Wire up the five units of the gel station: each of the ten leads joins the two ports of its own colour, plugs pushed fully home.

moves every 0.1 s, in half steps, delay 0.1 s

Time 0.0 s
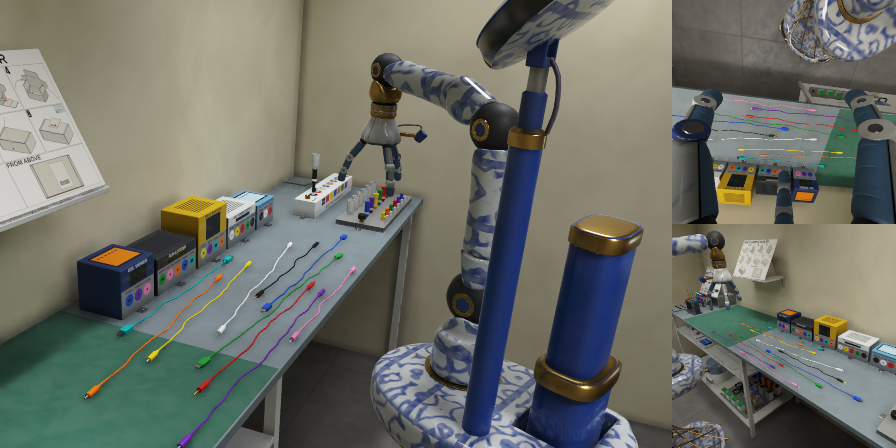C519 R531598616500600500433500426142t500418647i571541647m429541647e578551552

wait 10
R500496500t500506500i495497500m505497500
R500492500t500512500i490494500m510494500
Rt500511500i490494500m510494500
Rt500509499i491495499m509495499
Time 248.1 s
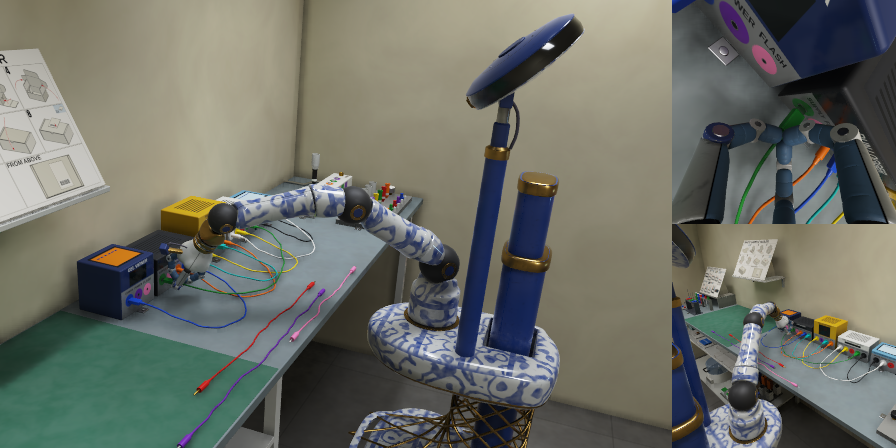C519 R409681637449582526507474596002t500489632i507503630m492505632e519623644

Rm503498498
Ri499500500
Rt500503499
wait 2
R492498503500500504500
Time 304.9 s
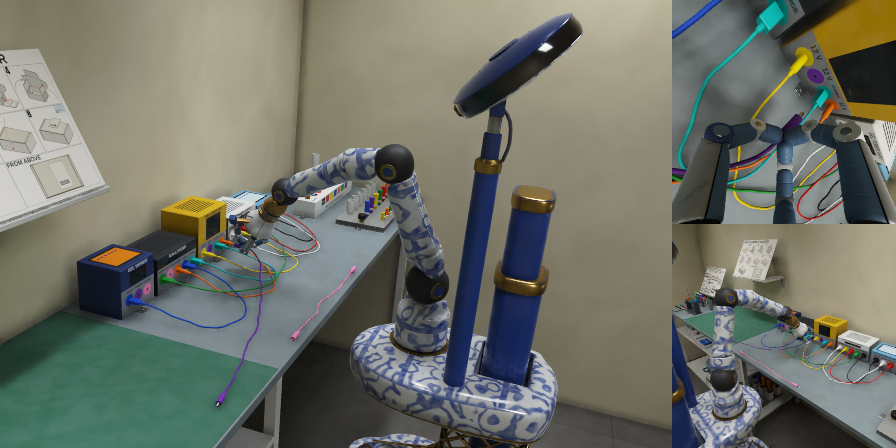C519 R444674688451579536506461592004t500489632i508505630m491506633e540591629

R455530523510484503500
R469528510504492502500
R481520506i500499501
R491510505t500502499i501500502
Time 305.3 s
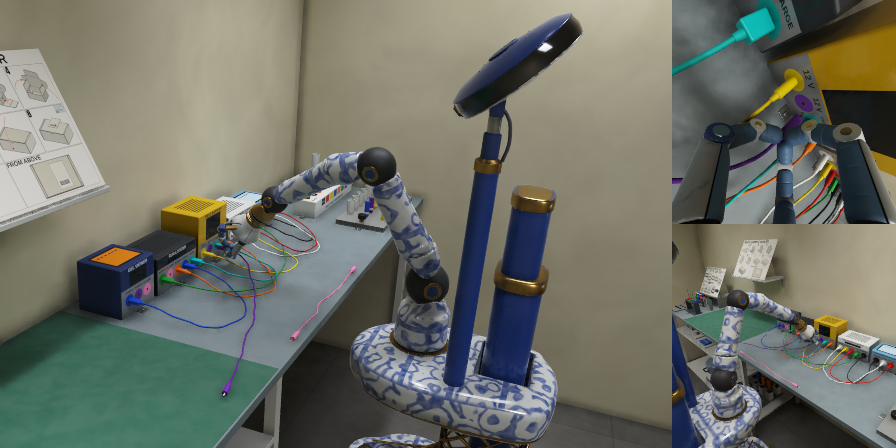C519 R433679693444575535493454589004t500489632i508505630m491506633e531595635

R496504502i500500501m503497498
R500502500
hold
hold
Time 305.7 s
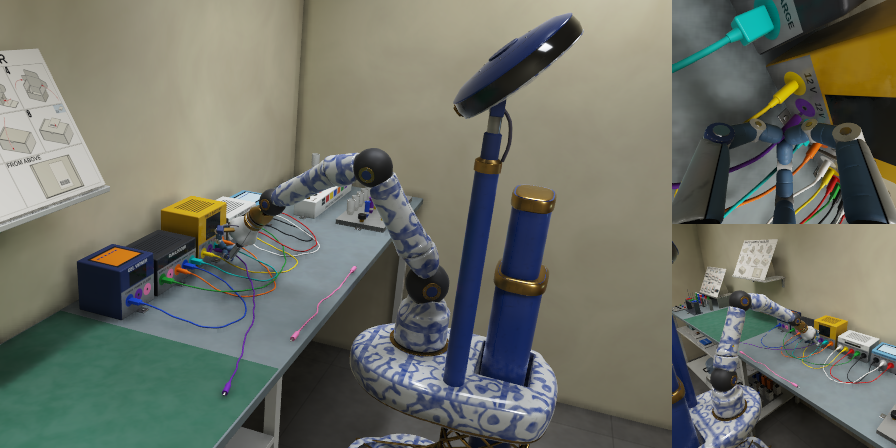C519 R432681694444575535494454589004t500489633i508505631m491506633e530596636

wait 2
R500500502
R498502502502498502500
R496502502502496504500
R496500502502496504500
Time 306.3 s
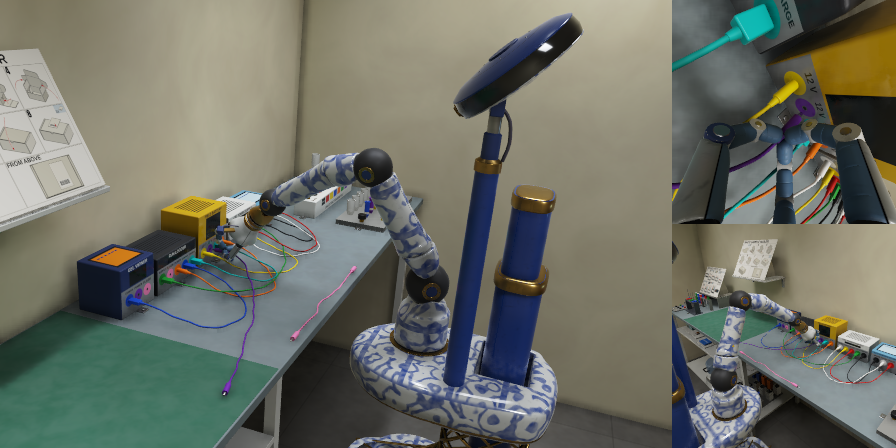C519 R432681694443574535493454588004t500489633i508505631m491506633e530596636

R494500503500496502500
R492500503
R492500503
R492500503
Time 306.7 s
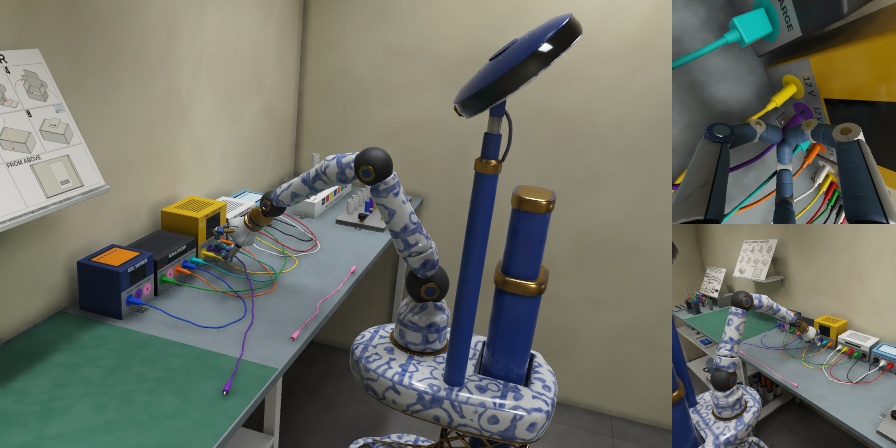C519 R430681694441573533492453588004t500489633i508505631m491506633e530596639

R494500503
hold
Rt500503498i499499499
Rm504497497
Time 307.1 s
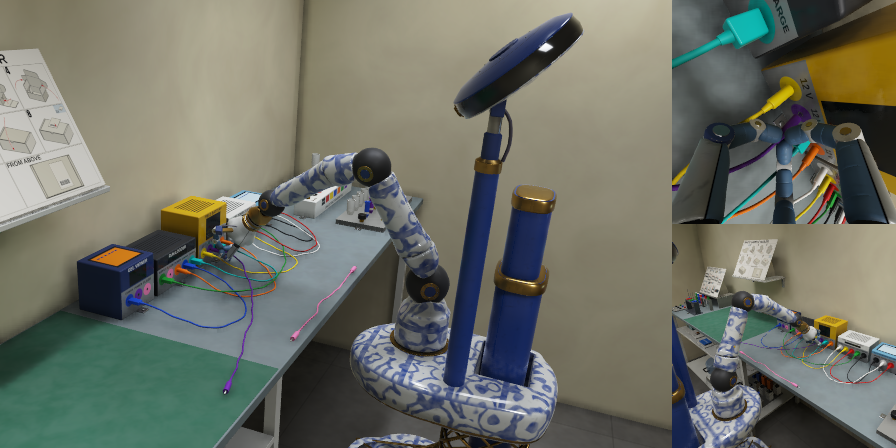C519 R429681695441573533492453588005t500489633i508505631m491505633e529596639

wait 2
R494500501
R492500503
hold
R494500501
hold
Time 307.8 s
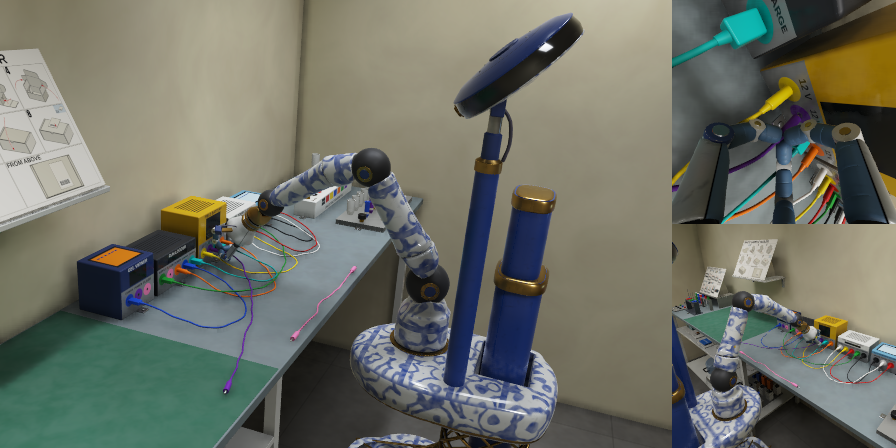C519 R429681695441574533492454588004t500489633i508504630m491505633e528596639

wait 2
R490500503t500509495i493496495m511494492
R483500504t500516488i484491486m520489481
R479500508t500523481i477487476m527484469
R475500507i481489478
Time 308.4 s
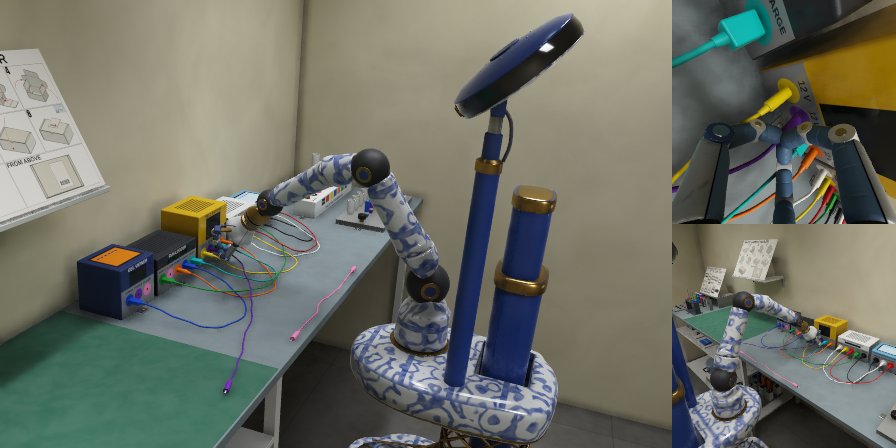C519 R428681695441574533492454588001t500489632i504502628m491506632e528597639

Ri481489480
hold
R483498506
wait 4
R492500503t500520484i484491483m525485474
R500500500t500519485i485491485m524486476
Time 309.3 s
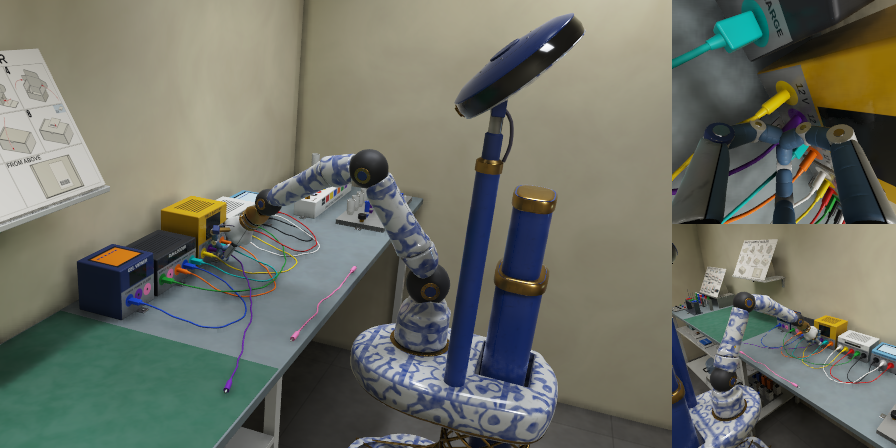C519 R427681695441574533491454588000t500489632i503502627m491506632e527597640

R502500500t500514490i490494491m519489483
Rt500504497i500500499m507495494
R500500500t500497500i508505504m497500499
Rt500495500i509505504m496501500
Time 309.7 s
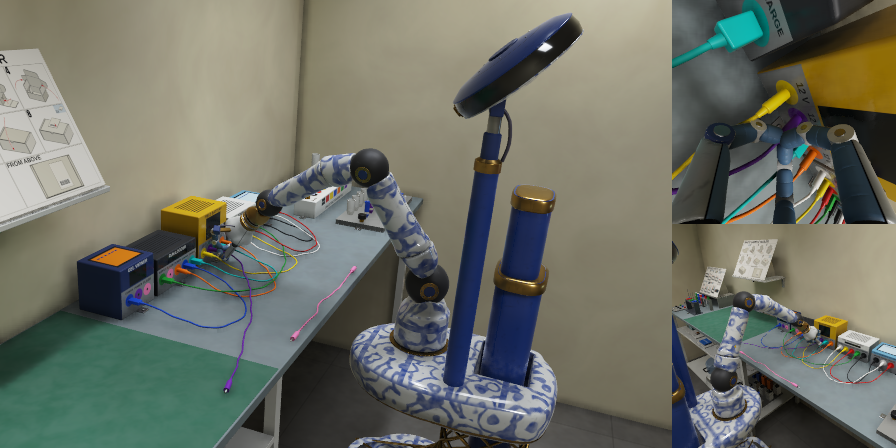C519 R428681695441573533492453588001t500490632i504502628m491506633e528597639

Rm495502500
Rt500496501
Rt500496501m496502501
R502500498t500495502m495502502
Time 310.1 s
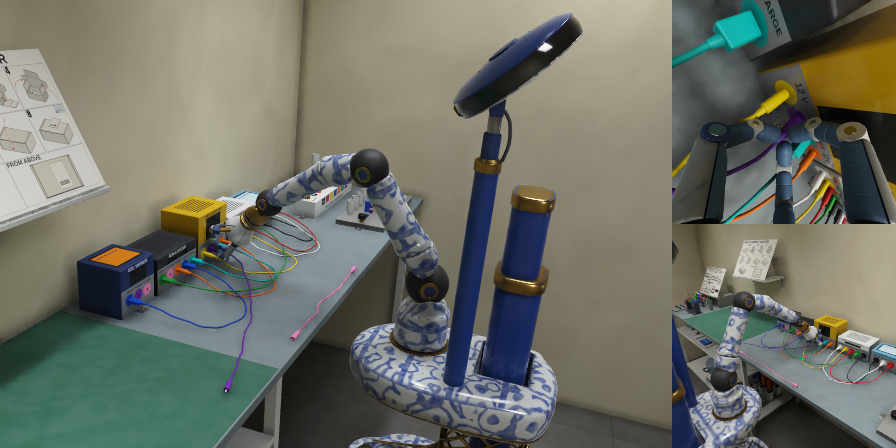C519 R427681695441573533492453588011t500486631i512507632m489507631e528597639

R504500498
R508502497t500494502i502501501m494503502
R511502495i502501500
R509496495t500494501i503502500m493503501
R509478491500500498500t500493501i503502500m493503501
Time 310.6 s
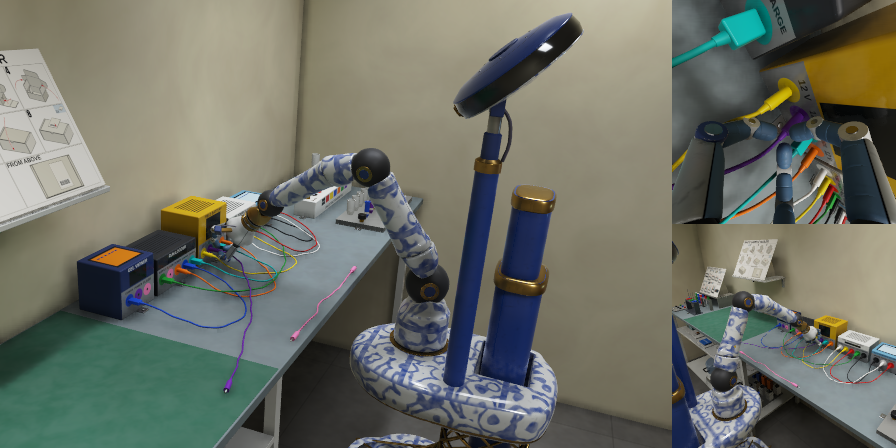C519 R428681695441573533492453588016t500483633i513508633m486508632e528596639

R511462479500498496500
R512458447503488490500t500496500i502501500m500501500
R518466420504476482500t500502499m503499499
R519480406503472478500t500504499
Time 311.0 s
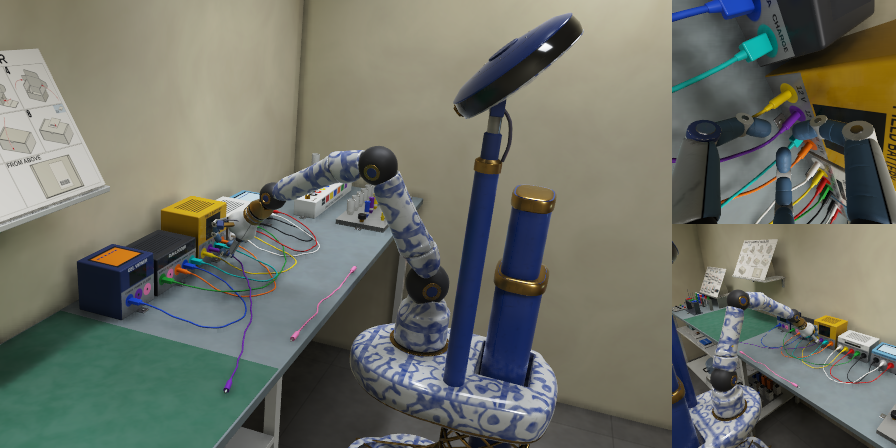C519 R431675689442575532486453587029t500476633i517510633m479512633e533594635

R520492402503470478500
R520498398502468480500t500502500
R520498398502468480500
R520498398502468480500
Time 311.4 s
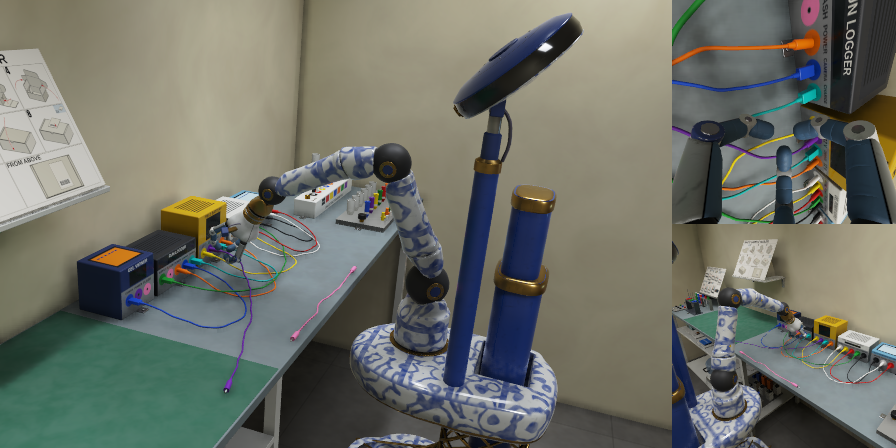C519 R435672670448582523463454581025t500479632i517510632m482510633e541590631

R521498396500468482500
R520498398498466484500
R520498400498466484500
R520500398498466486500
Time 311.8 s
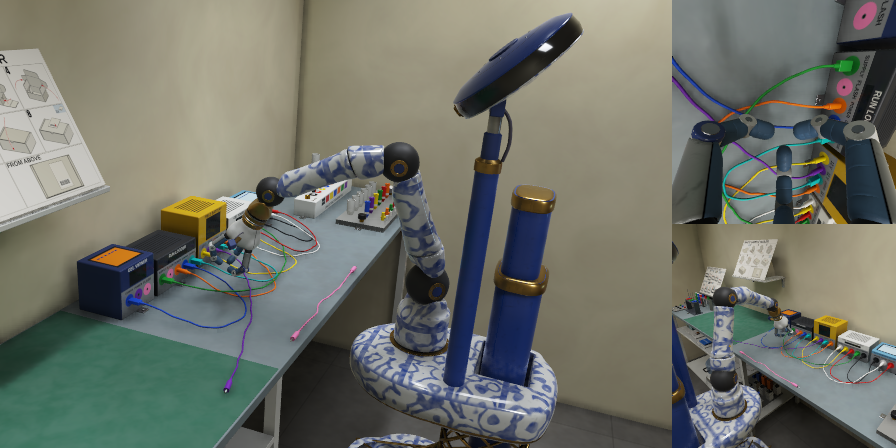C519 R440672647455589512439460568024t500480633i517510632m482510633e544589629

R520500398497466488500
R520500400495464487500
R520500400495464487500
R520500400495464489500
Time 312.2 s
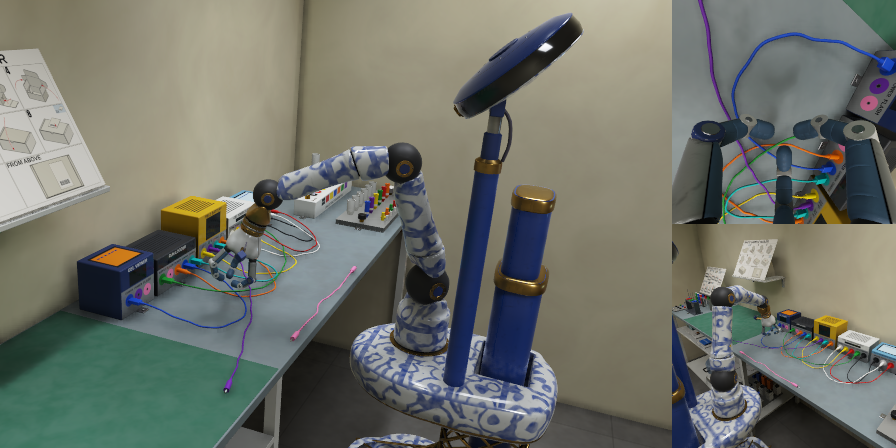C519 R445672621464593498417469547024t500480633i517510632m482510633e545589627

R520498400493464491500
R520498400493464491500
R520500398493464493500
R520502400491464495500
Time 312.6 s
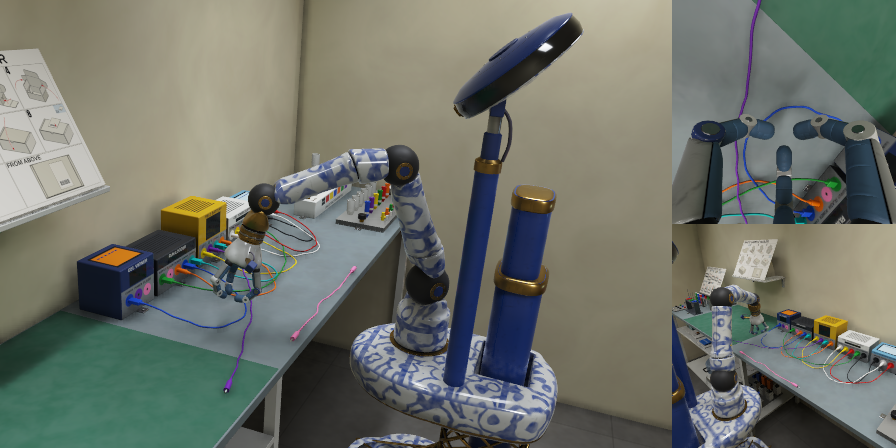C519 R449672601472595488407476526024t500480633i517510632m482510633e543590624

R520500402491466495500
R520498402490466497500
R520500398488464497500
R520502400486464498500
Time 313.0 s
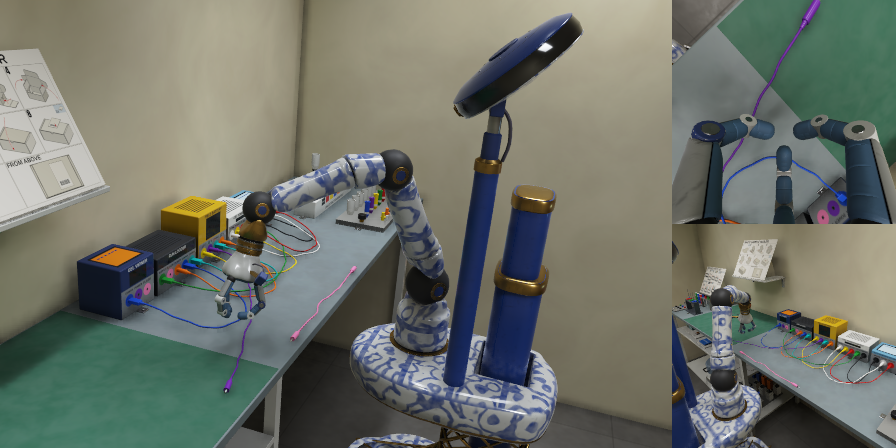C519 R454672578481595476402481501024t500480633i517510632m482510633e539592620

R520506402486464500500e477518473
R519520406486466500500
R516536415486468502500
R509546443490476503500
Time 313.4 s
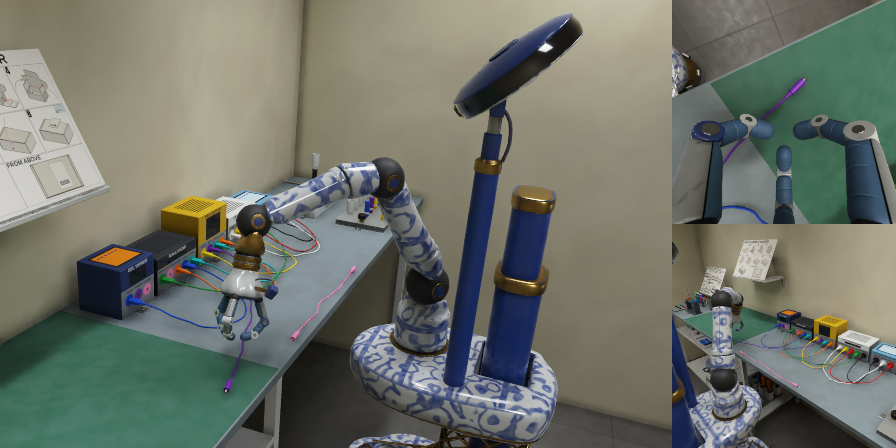C519 R459674552492592462406481473024t500480633i517510632m482510633e534597614

R506546468494486501500
R504536486496494500500
R500524496
R500514500
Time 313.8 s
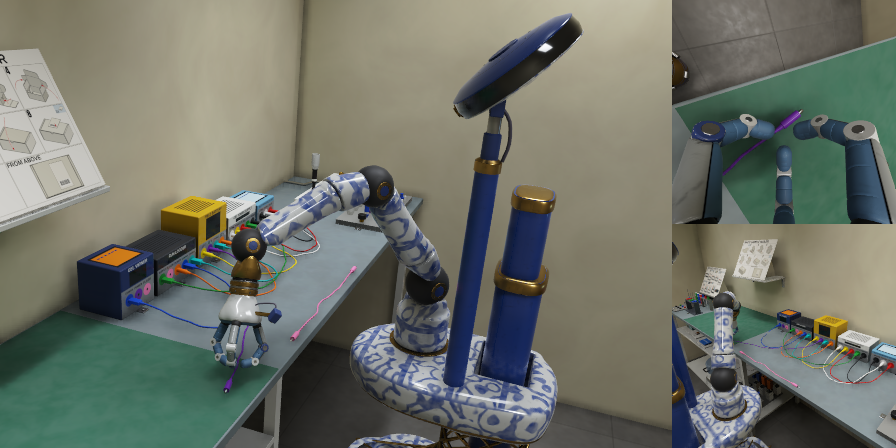C519 R461684543496590457410478462024t500480633i517510632m482510633e528600611

R500506502
R500502502
hold
hold
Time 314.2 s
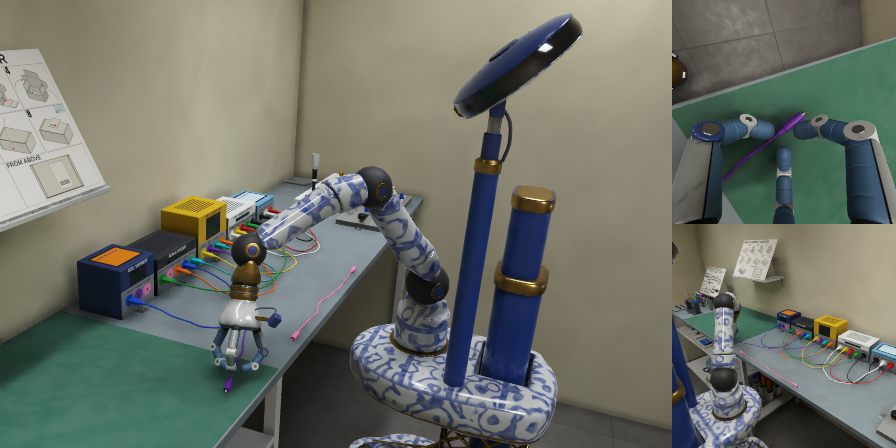C519 R461686543496590457410478462024t500480633i517510632m482510633e528601611

hold
R497506494
R491514489
R491520489
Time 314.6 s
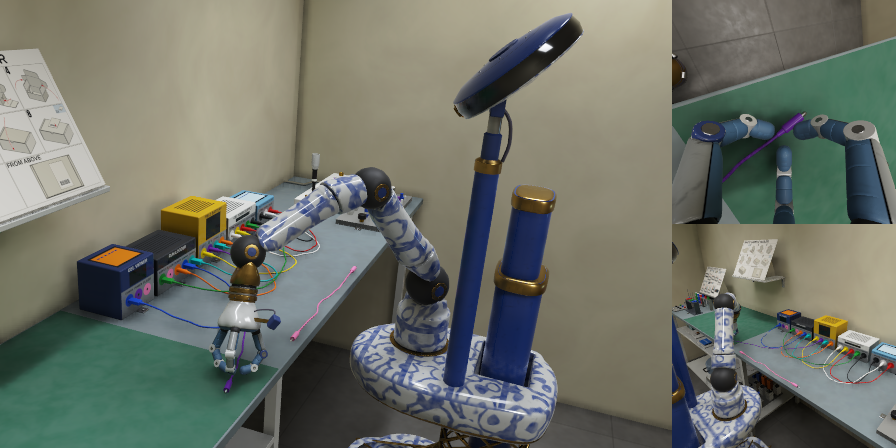C519 R460687542496590457410478462024t500480633i517510632m482510633e527601611

R495520491
R498516496
R500510500
hold
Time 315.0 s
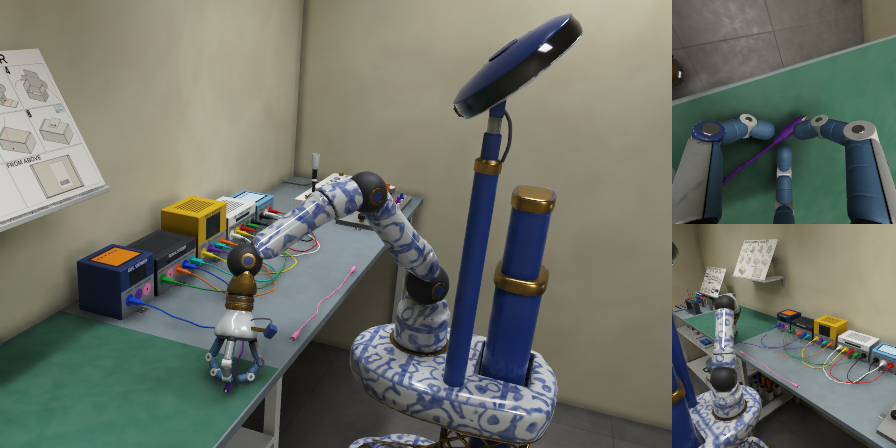C519 R459691541496590457410478462024t500480633i517510632m482510633e525604609

R500502500
Rt500502500i498499500m502498500
Rt500504500i496498500m504497500
hold
Rt500504500i496497500m504498500
Rt500504500i496497500m504498500
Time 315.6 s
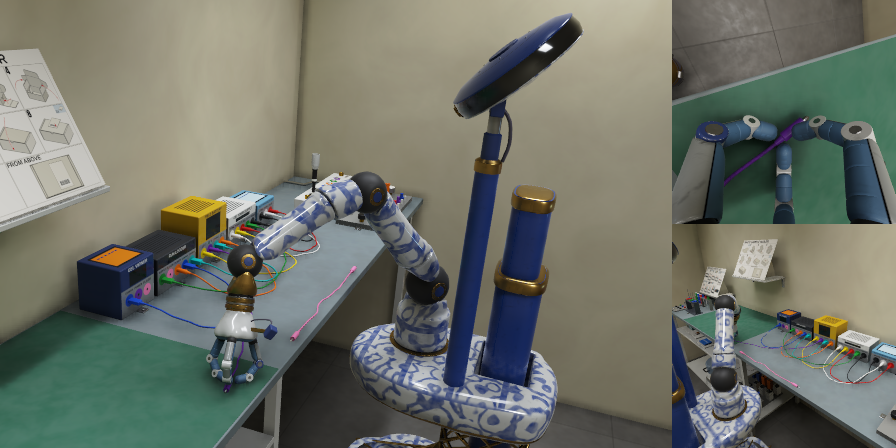C519 R459691541496590457410478462018t500484632i515509632m486508632e525604609

Rt500504500i496497500m504498500
Rt500504500i496498500m504498500
Rt500503500i496498501m499500500
R500504500500500500500t500500499i499500500m502499498
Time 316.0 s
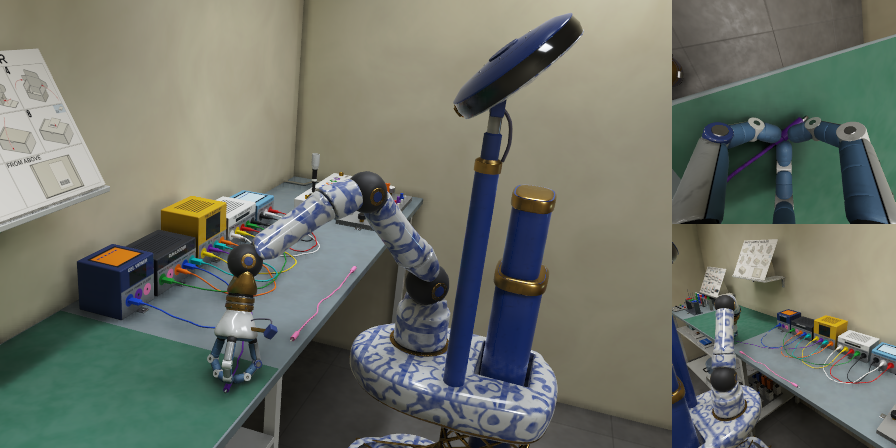C519 R459691541496590456410478462009t500488632i511506632m489506633e525604609

R500504500t500500499i499499499m504498497
hold
R500496500t500502499i498499500m504497498
R500490500
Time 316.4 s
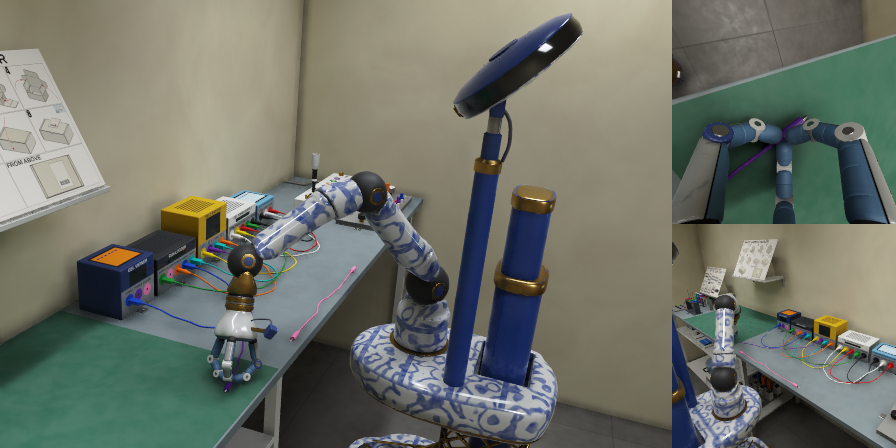C519 R459691541496590456410478463007t500489632i509505630m490506632e525604609

R500484500t500502499i500500501m503498498
R500482500m502498498
R500480500t500501499
R500478500m501498499
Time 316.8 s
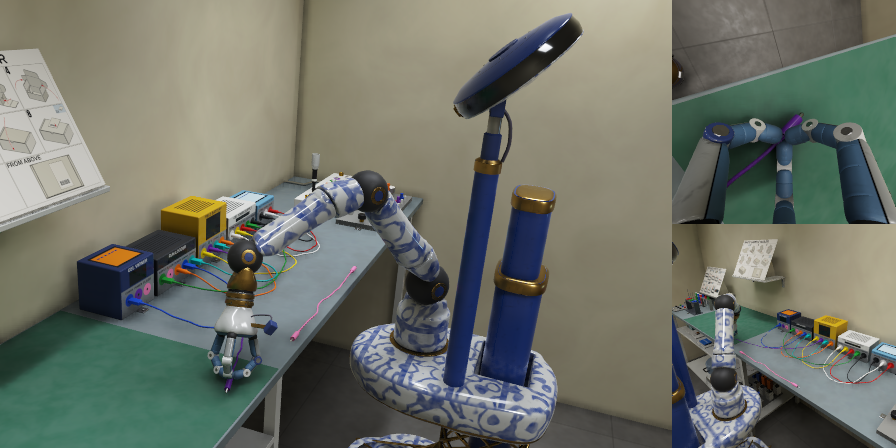C519 R459688541496590456410478463005t500489632i509505630m491506632e526603609

R502476500
R500480500
R500488500
hold
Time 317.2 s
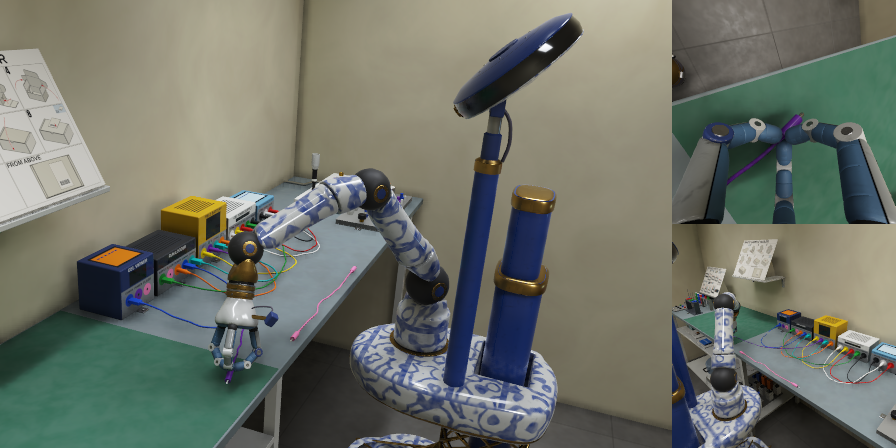C519 R459683541496590456410478462005t500489632i509505631m491506632e527602610

hold
hold
R498482502502510498500
R495464507506522499500
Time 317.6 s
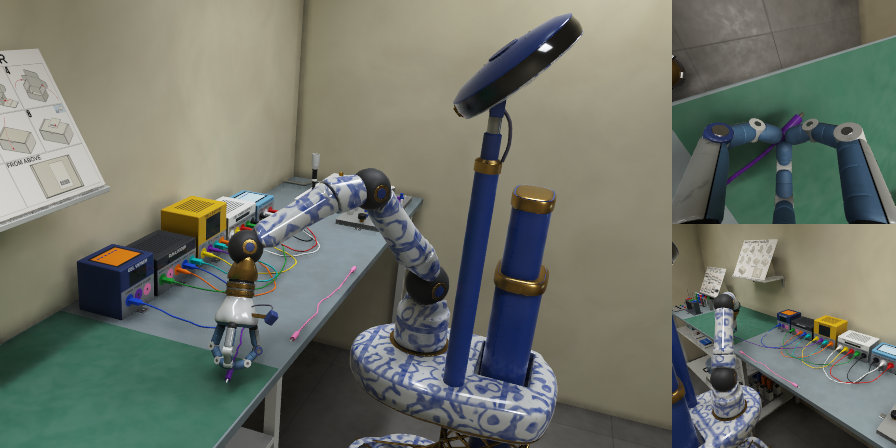C519 R459683541496590456410478463005t500489632i509505631m491506632e527602610

R483460526510536497500
R466464546512546497500
R457474559512548499500
R454484563510548501500
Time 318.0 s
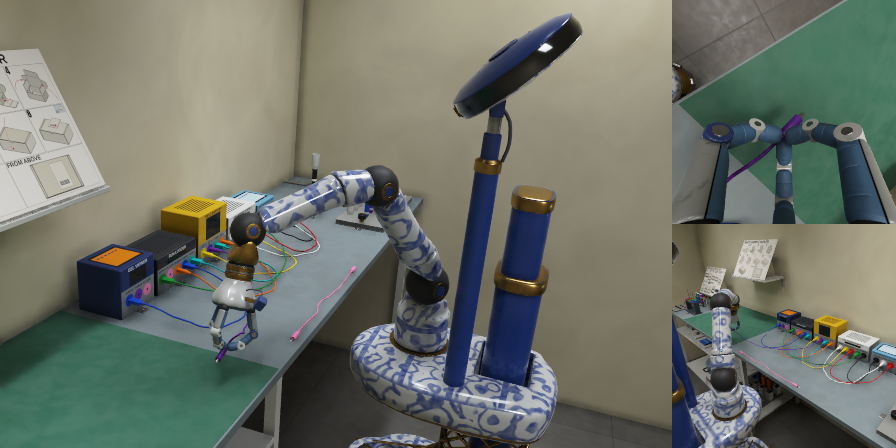C519 R455675547488593465403482485005t500489632i509505631m491506632e531599609

R452494565510550501500
R450500566508550503500
R450502566505550505500
R452500567505550507500
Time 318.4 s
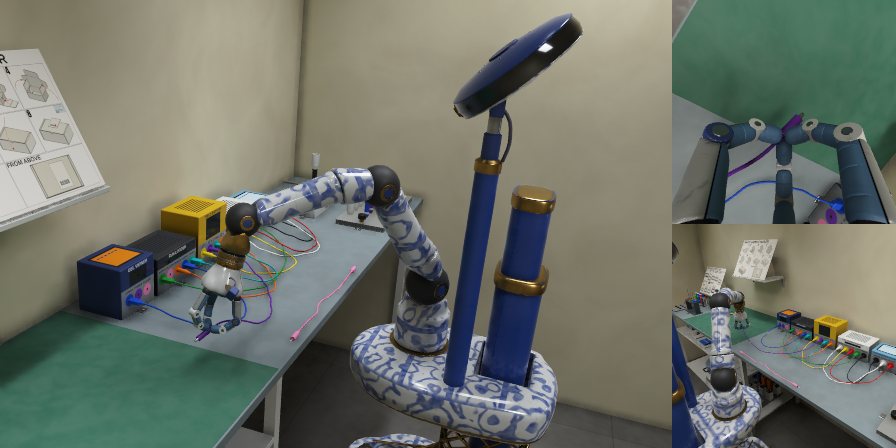C519 R442673564474595480406480526005t500489632i509505631m491506632e532599609

R452500567503548510500
R452500567503548512500t500502499i500499500
R452500567501550512500i499499500
R452500565498550514500m502498499
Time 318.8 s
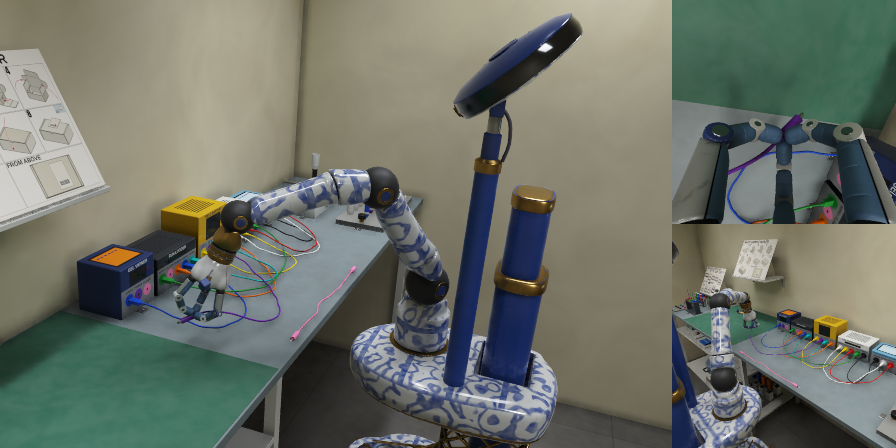C519 R433673577464593492420474555005t500489632i509505631m491506632e531600608

R452500567498548516500t500503499e496510481
R452502567496546518500i499499499e492512479
R452504567494546519500m502497498
R452504567493546521500
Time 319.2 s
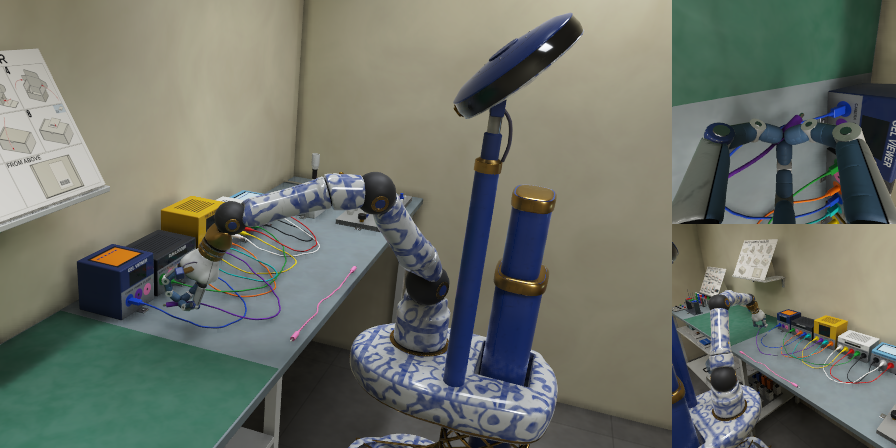C519 R420673594452587506454468583004t500489632i508504630m491506633e529602605

R450512565493544523500
R450518563491542523500
R454526549494530517500
R462532530497514510500
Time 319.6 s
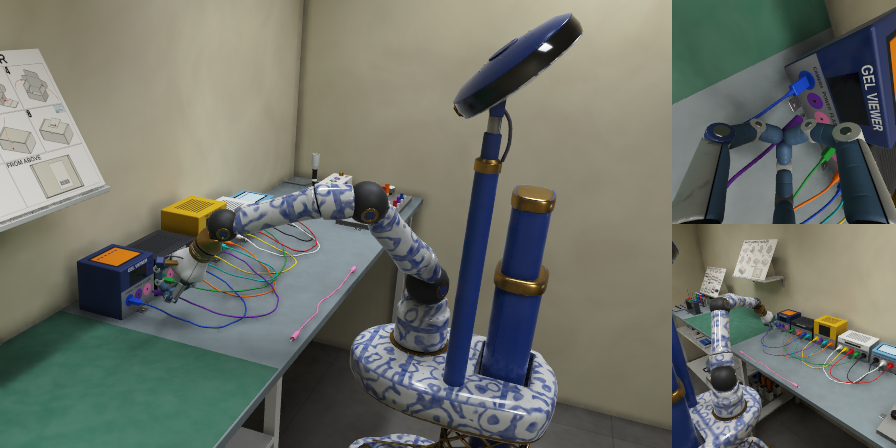C519 R409676609442579519488469594004t500489632i508504630m491506633e525607601

R472528517500506504500
R483518508t500502498i501501501
R492508503m501497498
R496502502t500502499i500501501m503498498
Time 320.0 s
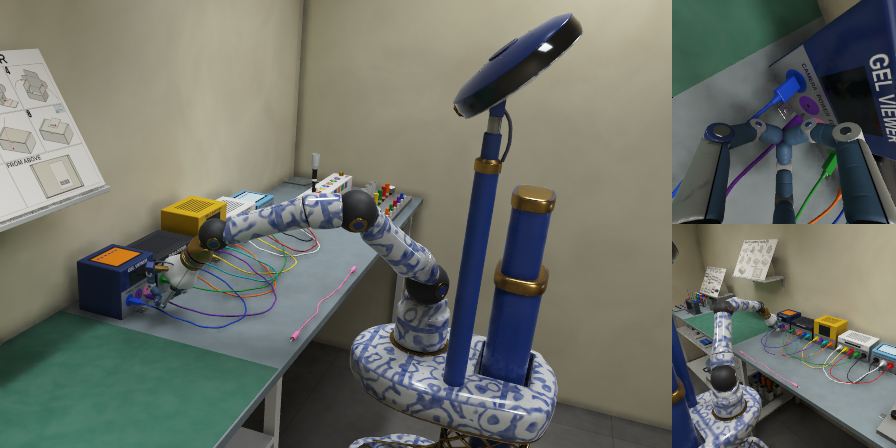C519 R404681612441578521493469595004t500489632i508504630m491506633e520612600

R500502500
hold
hold
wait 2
R498498500500498502500
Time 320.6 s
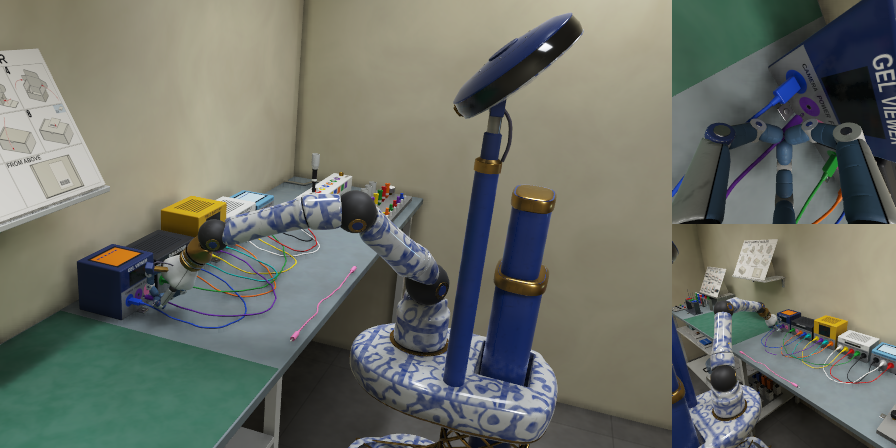C519 R403682612441578521493469595005t500490632i509505631m491506633e519613600

R494496499502498502500
R494496501502498502500
R494498501502498502500
R494498501
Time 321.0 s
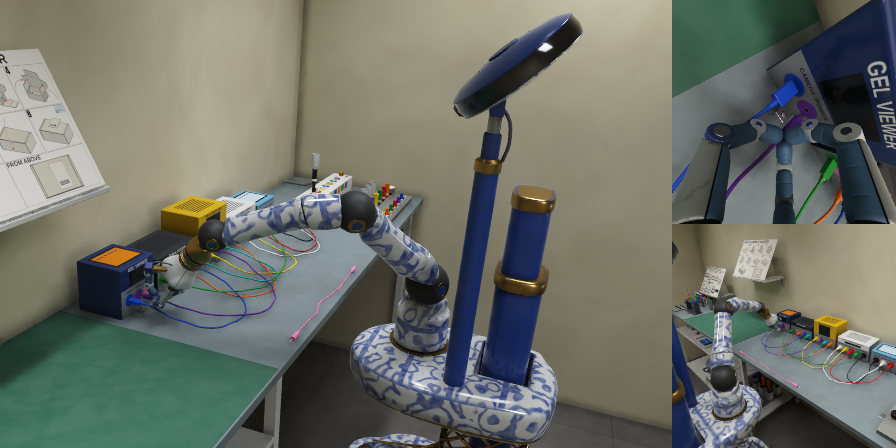C519 R402681612439577521492468594005t500490632i509505631m491506633e519613600

R492498501
R492500503
R492500503
R494500503
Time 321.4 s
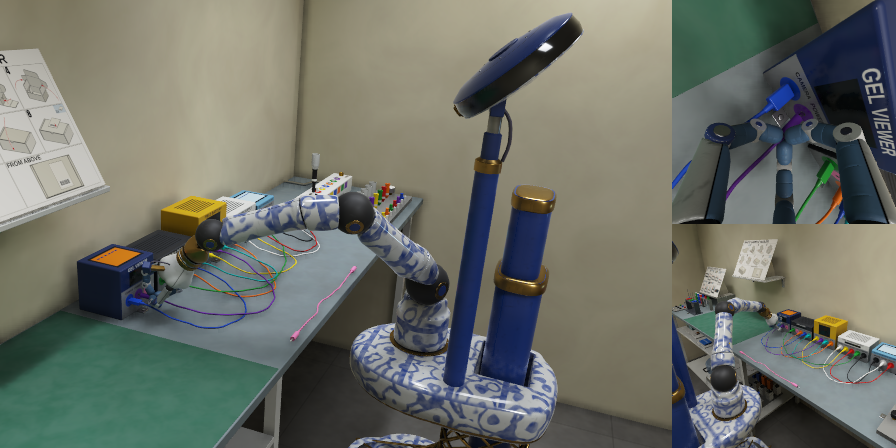C519 R400681613439577521492468594005t500490632i509505631m491506633e518614600

hold
Ri499499500m504498498
R498500500500500502500m504497497
Rt500503498i498499499
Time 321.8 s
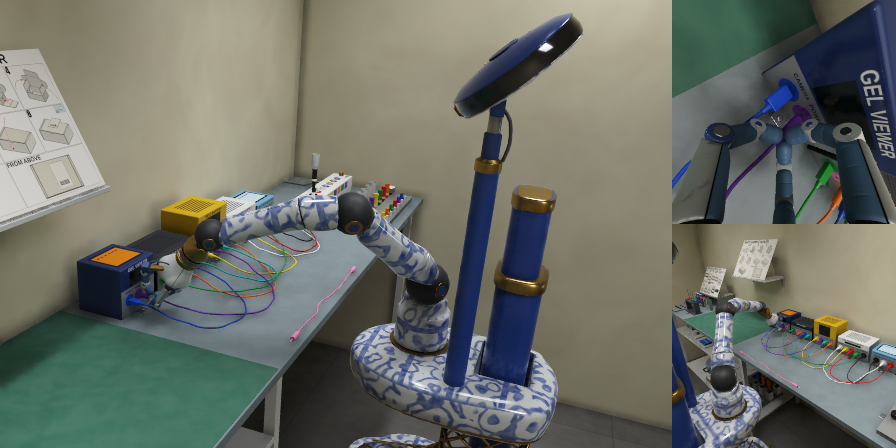C519 R400681613439576521492468594005t500489633i508505631m491506633e517614600

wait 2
R496500503
R494500503
R494500503
hold
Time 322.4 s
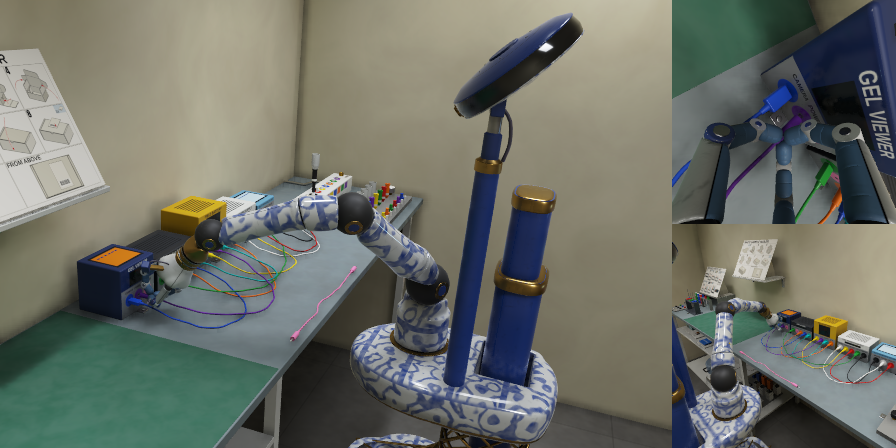C519 R399681613439576521492468594004t500489633i508504630m490505633e517614600

hold
hold
R490500503t500508495i493496495m512494492
R483500506t500516488i484491486m520489482
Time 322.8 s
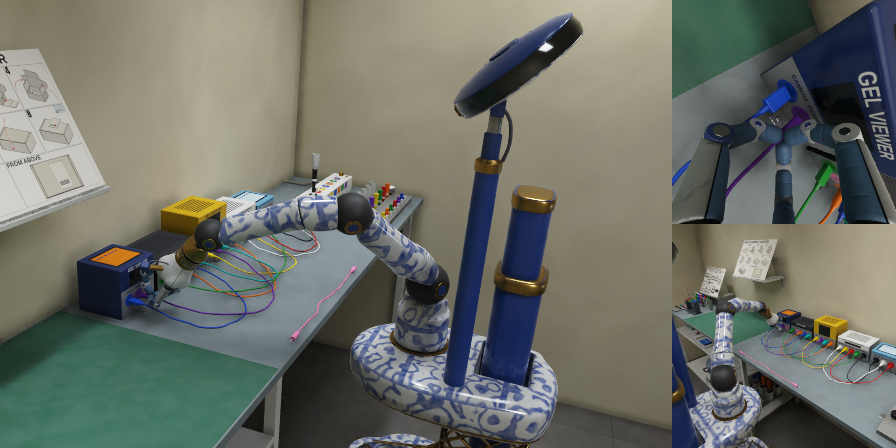C519 R399681613439576521492468594004t500489633i507504630m490505633e517614601

R481500508t500522481i477487476m528485470
R481502510500500500500t500522481i481489479
R483500508
Rm528484471
